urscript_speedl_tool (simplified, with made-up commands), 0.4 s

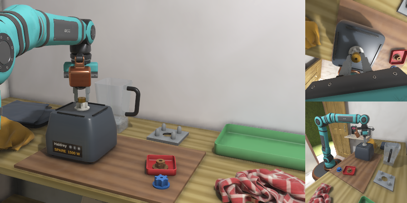R -234 328 1160, 0 100 0, 99 0 15, 27. Camera 539, 1 28 96, 100 -3 0

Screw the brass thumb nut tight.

speedl(in_tool([0.000, 0.000, 0.000, 0.00, 0.00, -0.24]), a=5)
rq_move(157)
